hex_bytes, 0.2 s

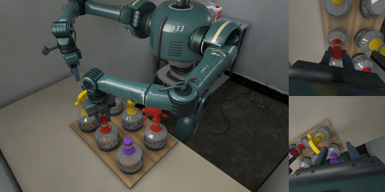R -318 496 726, 0 100 0, -51 0 86, 59. L -172 589 530, 1 100 0, 85 -1 53, 32. Base. Camera 748, -1 65 76, 100 1 0

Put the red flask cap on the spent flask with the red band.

80080080080080080075A7FA7FC805800812D8DFFF800800800
